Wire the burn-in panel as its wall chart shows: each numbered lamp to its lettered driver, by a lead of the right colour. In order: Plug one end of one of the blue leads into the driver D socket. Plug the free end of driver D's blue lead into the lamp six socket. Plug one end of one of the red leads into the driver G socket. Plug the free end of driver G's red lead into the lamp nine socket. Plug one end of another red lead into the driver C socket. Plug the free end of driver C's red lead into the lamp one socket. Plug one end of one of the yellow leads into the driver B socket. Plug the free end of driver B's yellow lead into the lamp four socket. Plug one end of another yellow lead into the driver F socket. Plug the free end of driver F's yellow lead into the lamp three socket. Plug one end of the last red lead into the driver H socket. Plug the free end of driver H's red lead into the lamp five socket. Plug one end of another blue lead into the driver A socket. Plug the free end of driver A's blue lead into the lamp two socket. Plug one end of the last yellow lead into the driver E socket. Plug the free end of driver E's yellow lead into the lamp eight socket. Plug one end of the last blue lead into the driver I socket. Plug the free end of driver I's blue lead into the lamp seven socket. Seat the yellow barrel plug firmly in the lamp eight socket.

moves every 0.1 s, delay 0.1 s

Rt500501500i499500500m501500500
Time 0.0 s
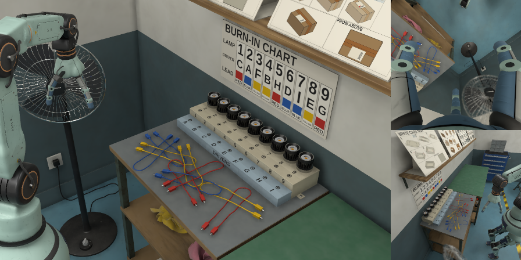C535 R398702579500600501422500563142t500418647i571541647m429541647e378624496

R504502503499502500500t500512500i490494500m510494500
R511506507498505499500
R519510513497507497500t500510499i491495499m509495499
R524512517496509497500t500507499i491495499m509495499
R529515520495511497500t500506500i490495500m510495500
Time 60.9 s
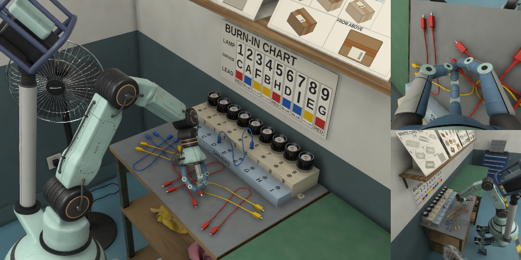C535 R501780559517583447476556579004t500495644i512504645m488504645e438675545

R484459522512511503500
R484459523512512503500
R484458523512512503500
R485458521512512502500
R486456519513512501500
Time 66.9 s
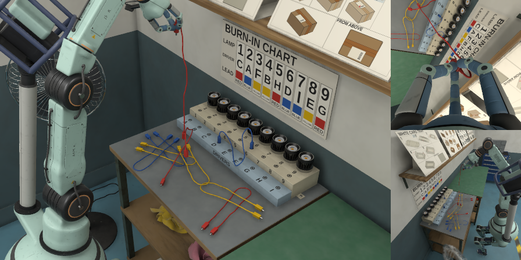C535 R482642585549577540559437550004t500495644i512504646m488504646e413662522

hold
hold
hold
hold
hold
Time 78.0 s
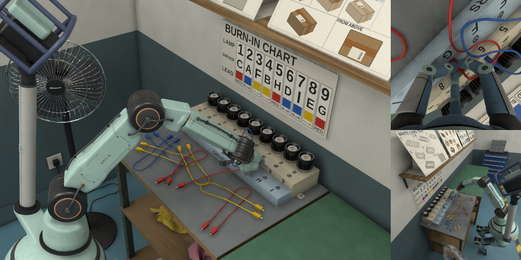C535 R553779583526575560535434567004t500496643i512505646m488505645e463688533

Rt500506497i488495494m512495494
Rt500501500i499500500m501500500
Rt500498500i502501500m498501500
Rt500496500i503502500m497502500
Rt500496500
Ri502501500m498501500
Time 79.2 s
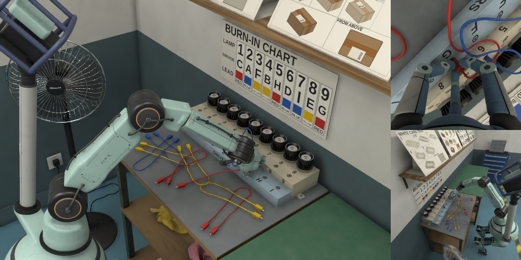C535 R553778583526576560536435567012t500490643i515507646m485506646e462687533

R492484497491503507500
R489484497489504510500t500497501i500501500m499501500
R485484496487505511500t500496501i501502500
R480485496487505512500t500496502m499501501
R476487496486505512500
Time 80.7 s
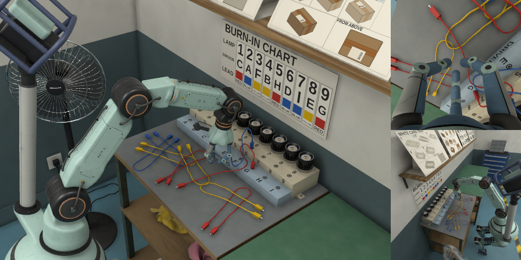C535 R514768577479598496571518568020t500482646i516509646m484509647e453683544

R473512500487505512500
R476514500487505512500
R479516501487505512500
R483515501487505512500
R487515501487505512500
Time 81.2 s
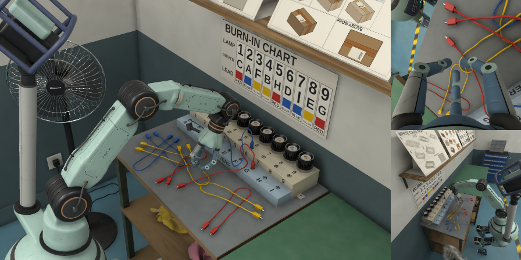C535 R500775577457587476570549553020t500482646i516509646m484509647e458691551

R491514500489505511500
R494513500491504509500
R496509500494502506500
R498505500
hold
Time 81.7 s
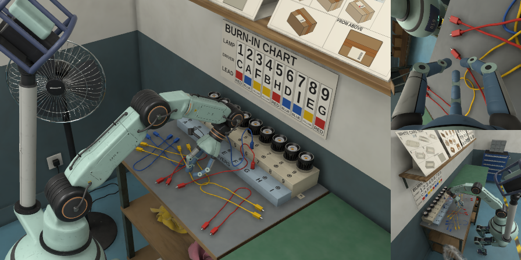C535 R496781577443574465564567538020t500482646i516509646m484509647e464701556

hold
hold
R494505496500501500500
R488510491500502500500
R485513490500503500500
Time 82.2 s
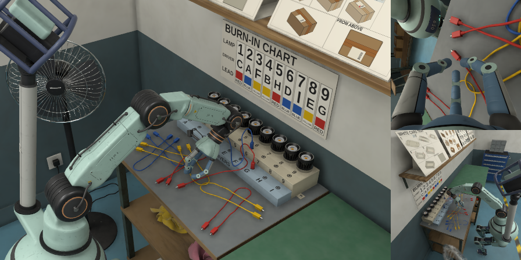C535 R493783575442574466564567538020t500482646i516509646m484509647e463699555

R486514491500503500500
R490514493500502500500
R494513496
R497511498500501499500
R499508499
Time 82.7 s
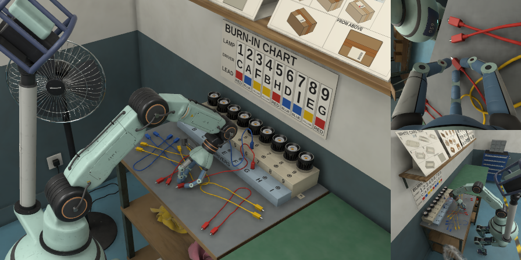C535 R488790572441574468566567535020t500482646i516509646m484509647e462697554

R500504500500500500500
Ri500502501
R499502500
Rt500504500i497501501m504501501
Ri497500501m504500501
Rt500504500i496500501m504500501
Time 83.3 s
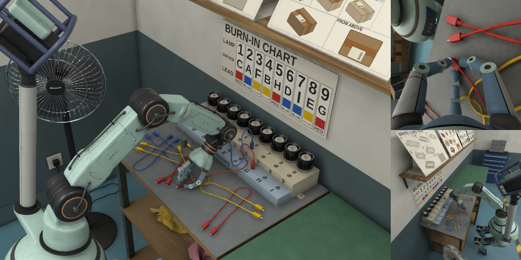C535 R488791572441574468566567535015t500484646i514506646m486506646e463698554

Rt500504500i501503500m499503500
Rt500504500i501503500m499503500
Rt500504500
Rt500504500
Rt500503499i496500499m504500499
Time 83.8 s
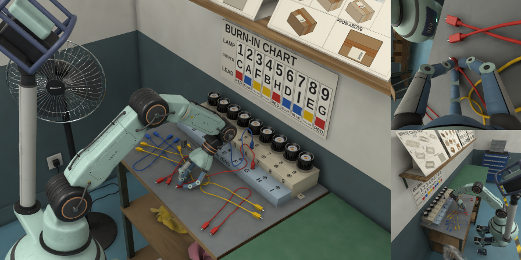C535 R488791572441574468566567535010t500491647i514506645m487505646e463698554

Rt500509494i487495493m513494493
Rt500515490i479490487m522490487
Rt500516490i478489486m523489485
Ri478490486
Rt500513492
hold
Rm522491485
R501500500
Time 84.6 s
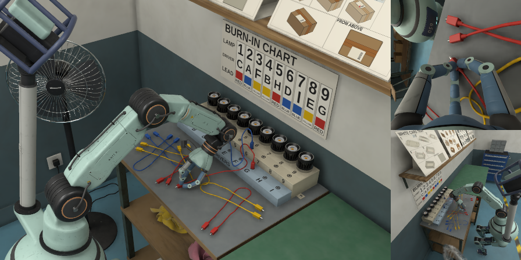C535 R488791572441574468565567535005t500493644i512504645m488504645e463698554

R503494500
R505487500501500499500
R510478499505498495500t500510494i477492485m523492485
R515472498508496491500
R523469497511495489500
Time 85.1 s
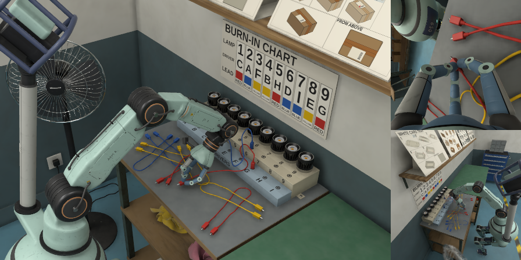C535 R492784572445579471568562539004t500495643i512504645m488504645e459692551

R531467497512494487500
R537469496512494486500
R541472495513494487500
R543477495512494487500t500509495i476492485m524492484
R545479495512494486500
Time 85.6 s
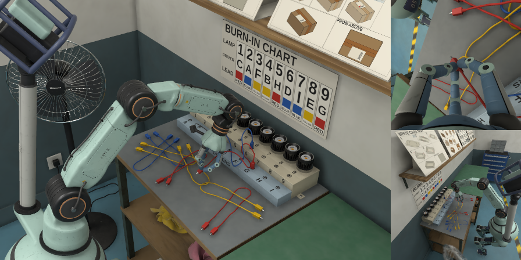C535 R511768570468594486574534558004t500495643i512504645m488504645e455685543

R546482495513494487500
R547484495513494487500
R549488494513495486500
R548490494513495486500t500508496i475493485m525493484
R548493494513494486500
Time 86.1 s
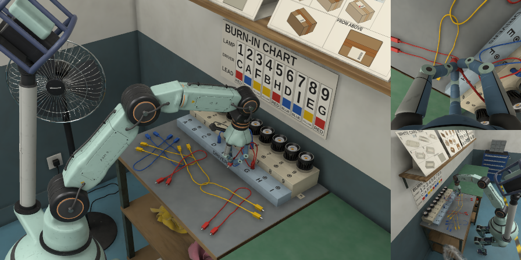C535 R537759568493599507571500570004t500496643i512504645m488504645e460687537

R549496495513494486500
R550498495513495486500i474493484
R549501494512495487500t500507496
R549505494513494486500
R547509495514494486500
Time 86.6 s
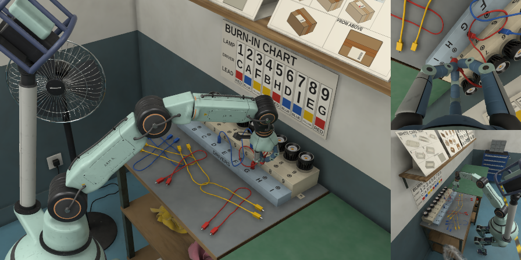C535 R565757565514594530559467574004t500496643i512505645m489505645e471696531

R540512496514495486500
R532515496513495487500t500506496m526493483
R521516497511496489500i474493483
R514514498508497491500t500506497m525493484
R507509499505498495500
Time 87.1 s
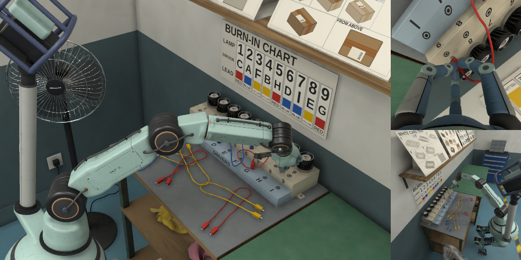C535 R583764564530580552542440568004t500496643i512505645m489505645e478704525

Rt500505497
Rm526493483
R499500501500501499500t500505497
Rm526494483
R500500500500500500500t500505498
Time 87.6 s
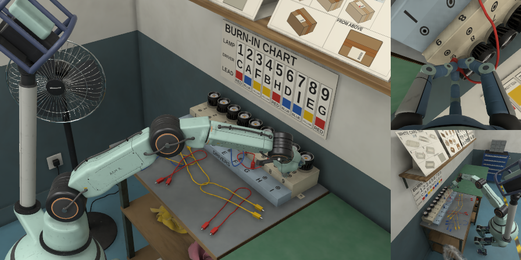C535 R584765564532577554539437567004t500495643i512505645m489505645e477703525

hold
hold
Rt500504498i474494483
R500501500
R499504499501500500500
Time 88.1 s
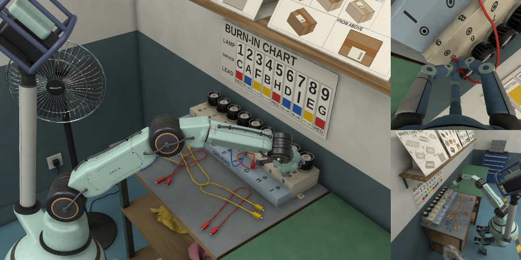C535 R584765564532577555539437567004t500496644i512505645m489505645e478704525

R497507498502500499500
R498507498502500499500
R499506499i473494483
R500506500t500503499
R500504500
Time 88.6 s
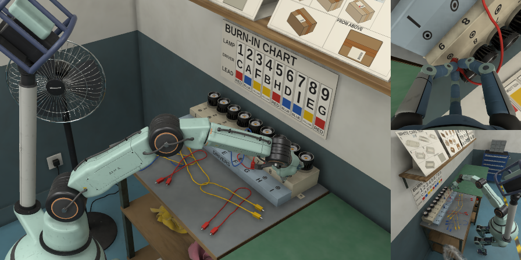C535 R583768563533576556538435565004t500495644i512505645m489505645e477703524

R500503500
R500503500
Rm527494482
Ri473494482
Rt500502499
